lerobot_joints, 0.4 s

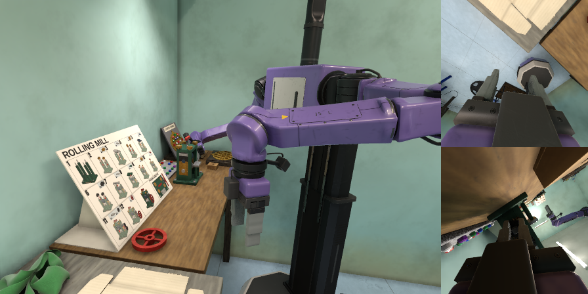R joints 154 132 14 84 96 95 -110, 375 -384 53, 31 88 -36, -81 44 38, 19. L joints 86 80 83 113 -66 -96 63, 438 370 155, 0 1 -100, 0 -100 -1, 65. Torso joints 818. Base. Camera 648 792 452, -32 -91 -25, -95 32 4
{"right_j1.pos": 154.4, "right_j2.pos": 131.6, "right_j3.pos": 13.7, "right_j4.pos": 84.1, "right_j5.pos": 96.1, "right_j6.pos": 94.5, "right_j7.pos": -110.4, "right_grip.pos": 20, "left_j1.pos": 85.5, "left_j2.pos": 80.1, "left_j3.pos": 83.3, "left_j4.pos": 113.3, "left_j5.pos": -66.1, "left_j6.pos": -96.5, "left_j7.pos": 62.8, "left_grip.pos": 69, "t1.pos": 817.9, "forward.pos": 0.0, "left.pos": 0.0, "turn_left.pos": 0.0}

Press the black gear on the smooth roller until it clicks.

{"right_j1.pos": 154.4, "right_j2.pos": 131.6, "right_j3.pos": 13.7, "right_j4.pos": 84.0, "right_j5.pos": 96.1, "right_j6.pos": 94.6, "right_j7.pos": -110.5, "right_grip.pos": 59, "left_j1.pos": 85.5, "left_j2.pos": 80.1, "left_j3.pos": 83.3, "left_j4.pos": 113.3, "left_j5.pos": -66.1, "left_j6.pos": -96.5, "left_j7.pos": 62.9, "left_grip.pos": 69, "t1.pos": 817.9, "forward.pos": 0.0, "left.pos": 0.0, "turn_left.pos": 0.0}
